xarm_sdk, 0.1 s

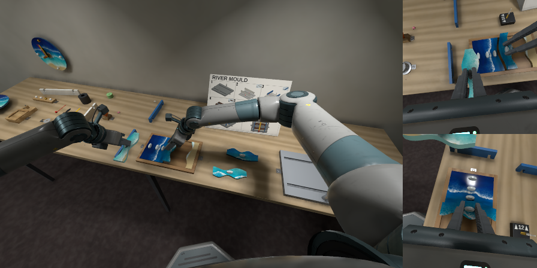R 630 70 64, 21 50 -84, 93 -38 0, 28. L 607 246 148, 45 -18 -88, -37 -93 0, 12. Base. Camera 134 -11 699, 64 -11 -76, -16 -99 0
right.set_servo_cartesian([630.0, 70.1, 63.6, 179.9, -32.9, 67.9])
right.set_gripper_position(188)
left.set_servo_cartesian([606.9, 246.0, 147.6, -180.0, -28.9, -21.7])
left.set_gripper_position(81)
base.move(0.0, 0.0, 0.0)

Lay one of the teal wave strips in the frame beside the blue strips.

right.set_servo_cartesian([629.7, 69.6, 53.6, 180.0, -32.8, 67.8])
right.set_gripper_position(3)
left.set_servo_cartesian([606.8, 246.3, 148.0, -179.9, -28.9, -21.7])
left.set_gripper_position(2)
base.move(-0.1, 0.0, 0.0)
